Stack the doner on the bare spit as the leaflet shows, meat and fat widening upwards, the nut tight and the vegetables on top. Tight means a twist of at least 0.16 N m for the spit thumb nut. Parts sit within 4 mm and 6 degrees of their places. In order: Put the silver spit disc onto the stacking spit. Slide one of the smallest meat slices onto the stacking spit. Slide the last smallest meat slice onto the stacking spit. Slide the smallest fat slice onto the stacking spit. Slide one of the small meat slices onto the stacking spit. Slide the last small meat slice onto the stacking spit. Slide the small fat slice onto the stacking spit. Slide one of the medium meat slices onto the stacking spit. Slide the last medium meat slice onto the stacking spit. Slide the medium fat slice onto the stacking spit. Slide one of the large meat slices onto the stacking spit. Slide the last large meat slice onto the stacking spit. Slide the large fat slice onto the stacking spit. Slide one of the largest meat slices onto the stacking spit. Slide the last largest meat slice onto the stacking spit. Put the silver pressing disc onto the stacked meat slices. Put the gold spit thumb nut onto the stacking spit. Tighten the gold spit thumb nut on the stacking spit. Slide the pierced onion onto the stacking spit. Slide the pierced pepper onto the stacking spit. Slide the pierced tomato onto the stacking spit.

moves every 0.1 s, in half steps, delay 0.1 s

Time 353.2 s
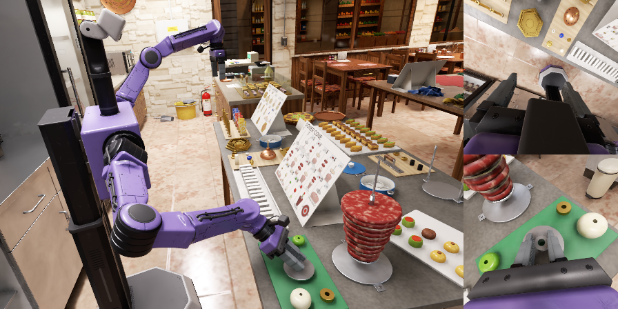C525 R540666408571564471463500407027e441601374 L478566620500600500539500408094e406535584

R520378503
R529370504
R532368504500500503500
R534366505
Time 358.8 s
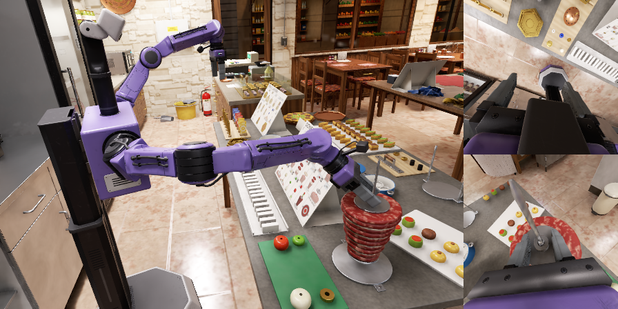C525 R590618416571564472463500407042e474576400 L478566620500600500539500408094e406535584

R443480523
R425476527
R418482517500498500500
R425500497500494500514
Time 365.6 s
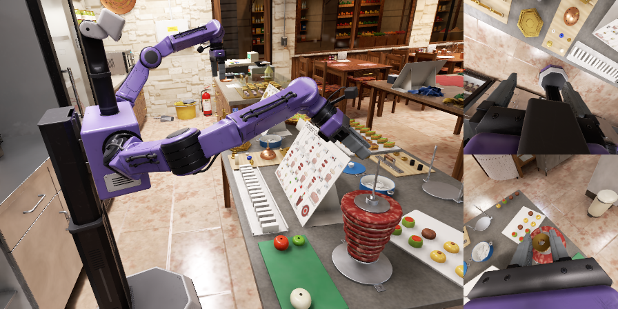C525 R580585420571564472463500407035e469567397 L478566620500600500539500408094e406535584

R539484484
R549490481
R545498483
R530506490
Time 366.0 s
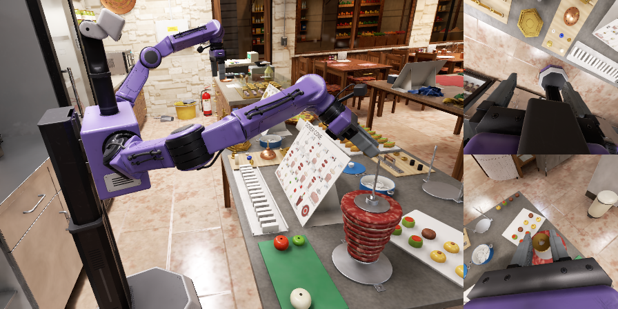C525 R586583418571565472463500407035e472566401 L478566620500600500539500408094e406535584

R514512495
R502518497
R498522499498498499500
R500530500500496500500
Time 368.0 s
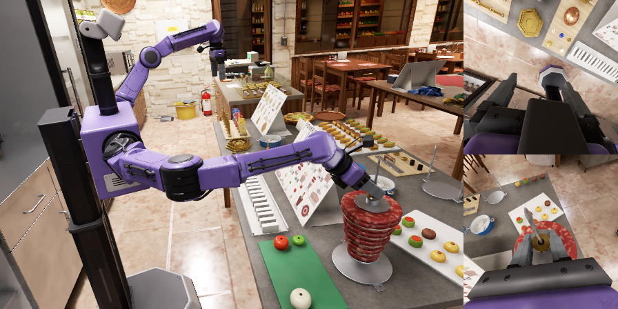C525 R590613417577564502502500400035e468580391 L478566620500600500539500408094e406535584

R500506497500544503500
R500506497502542501500
R500504497500530500500
hold
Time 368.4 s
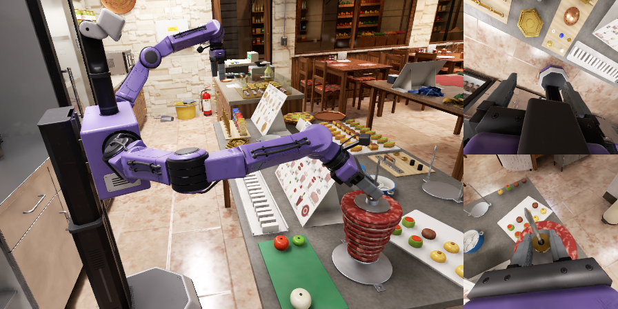C525 R590613417575564482477500403035e471577396 L478566620500600500539500408094e406535584

hold
hold
R500500500500500500500
hold
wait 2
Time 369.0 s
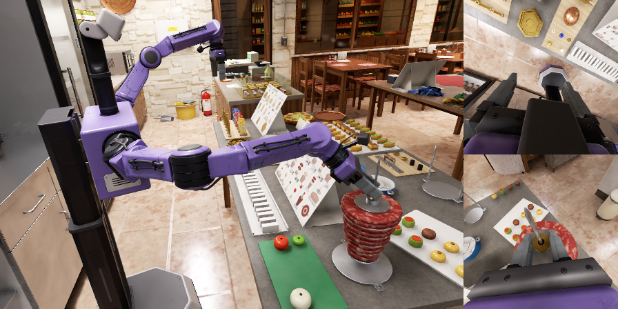C525 R590613417574564478471500404035e472577397 L478566620500600500539500408094e406535584

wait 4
R500500500500500500514
R500500500500500500503
hold
R493502502
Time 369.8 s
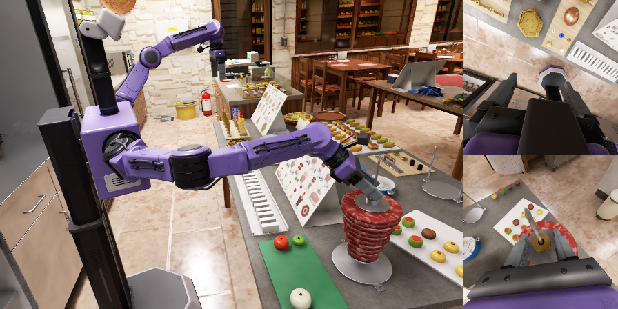C525 R590613417574564478471500404038e472577397 L478566620500600500539500408094e406535584

R482506504
R472508507
R468508506
R474504505
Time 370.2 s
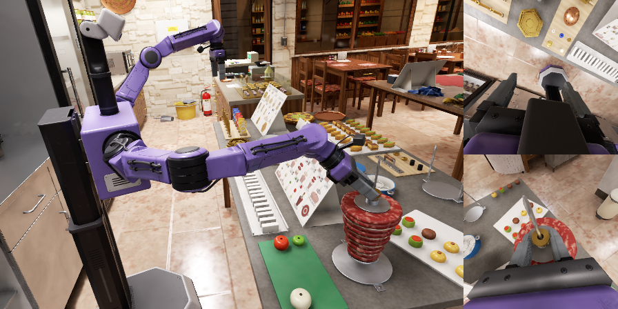C525 R586614418574564478471500404038e470577394 L478566620500600500539500408094e406535584

hold
hold
hold
R500500500
R499500492
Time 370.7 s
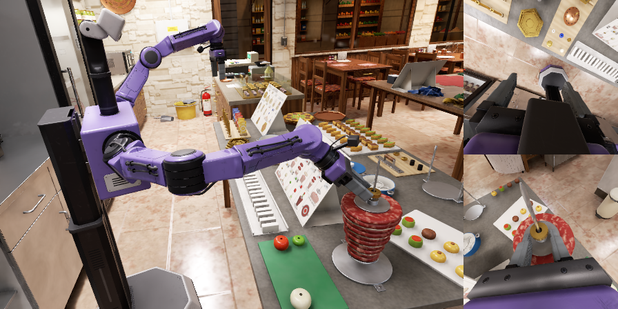C525 R584614418574564478471500404038e469578393 L478566620500600500539500408094e406535584

R499500484502500501500
R510500480
R525502479
R539504477
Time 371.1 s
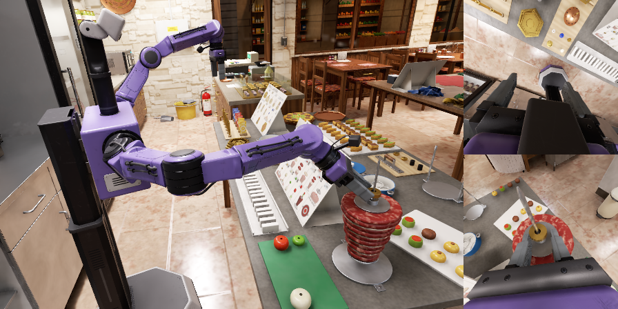C525 R586613417574564479472501404039e469578393 L477566621500600500539500408094e406535584

R544508478
R536506494499504502500 L505498494
R523504512
R498502523
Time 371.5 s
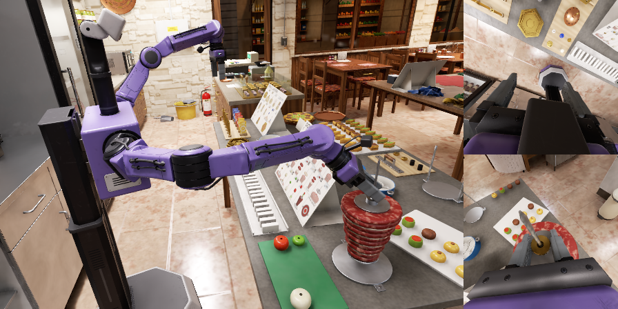C525 R592614416573565478472500404038e472577397 L478566620500600500539500408094e406535584

R479500529 L497500500
R462498524
R459498522
R465498507 L495500506
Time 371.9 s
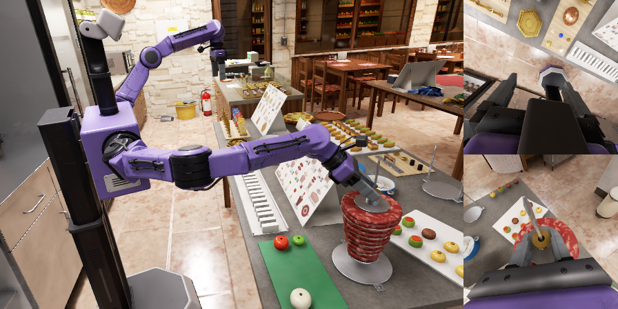C525 R588615418573565477470500405039e472577397 L478566619500600500538500408094e406535584

R479498485
R502500474500498500500
R521502471 L503500500
R536502474 L504500495
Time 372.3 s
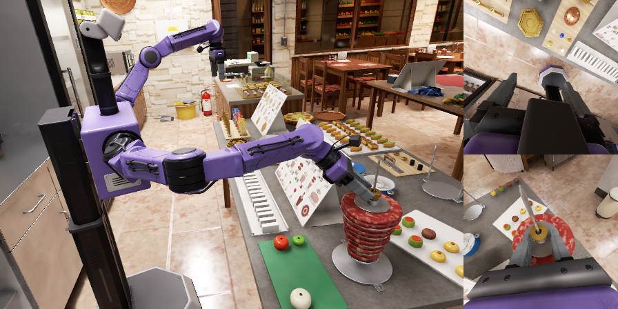C525 R585614417573564478471500404039e469577393 L477566621500600500539500408094e405535584

R542506476
R536506494 L505500494
R523504512 L504498495
R498502523
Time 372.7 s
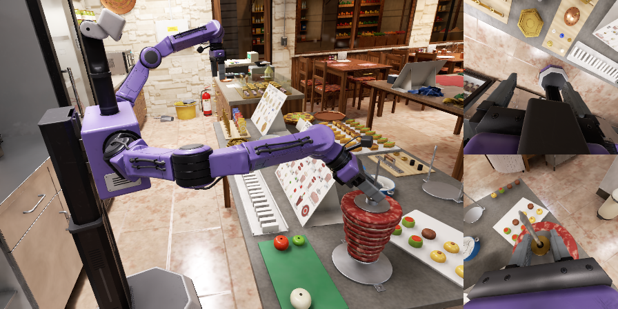C525 R592614416573565478472500404038e472577398 L478566620500600500539500408094e405535584

R477498528
R463498527 L496500505
R458496524
R465498504 L495500506
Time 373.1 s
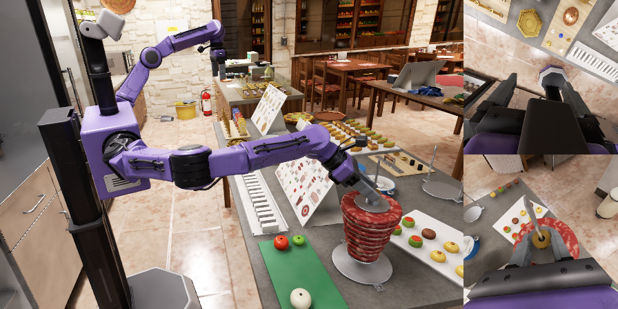C525 R588615418573564477470500405039e472576397 L478566619500600500538500408094e406535584

R476498485
R501498476
R522500474
R536502474 L502500497
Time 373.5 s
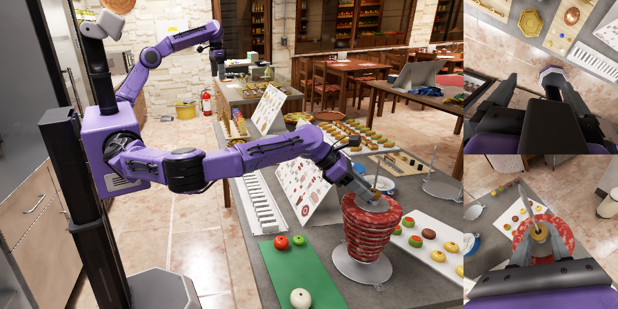C525 R585614417574564478472500404039e469577393 L477566621500600500539500408094e406535584

R542508476 L504500495
R536506494 L506500492
R523506512
R498502523
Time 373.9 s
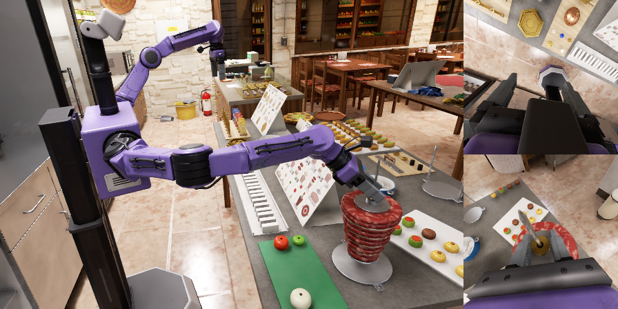C525 R592614416573565478471500404038e472577398 L478566620500600500539500408094e406535584

R477500528
R463496527 L496500505
R458496524
R465498504 L495500506
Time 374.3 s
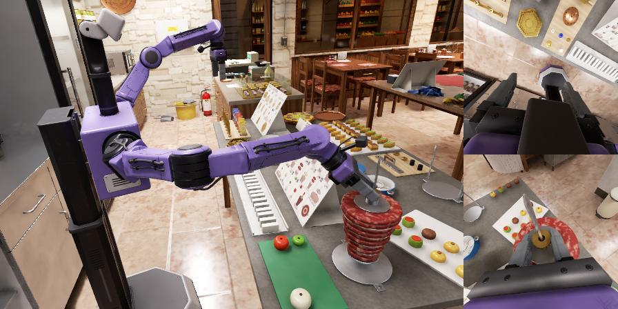C525 R588615418573564477470500405039e472576397 L478566619500600500538500408094e406535584

R478498486
R502498474 L498502506
R523500472
R536502474 L502500497
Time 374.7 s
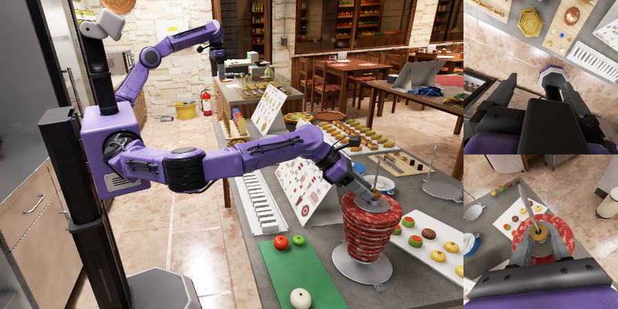C525 R586614417574564478472500404039e469577393 L477566621500600500539500408094e406535584

R541506478
R534506495 L506498492
R522504514
R498502523
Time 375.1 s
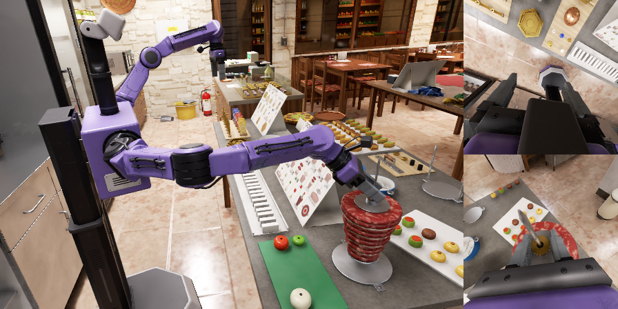C525 R592615416573565478471500404038e473576399 L478566620500600500539500408094e406535584

R478500526
R464498526 L496502505
R458498524
R466498505 L495502506
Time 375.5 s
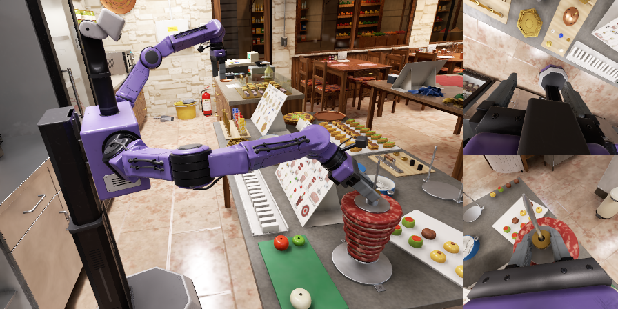C525 R588615418573564477470500405039e472576397 L478566619500600500538500408094e406535584

R476498485
R502500474
R522502474
R536502474 L502498497
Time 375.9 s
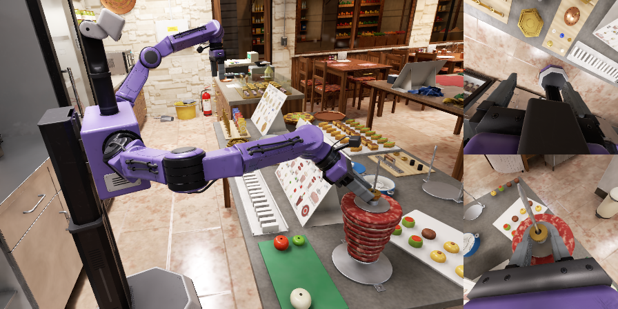C525 R585614417574564478472500404039e469577393 L477566621500600500539500408094e405535584

R542506476
R536504494 L506498492
R522504514
R498502523 L502498494
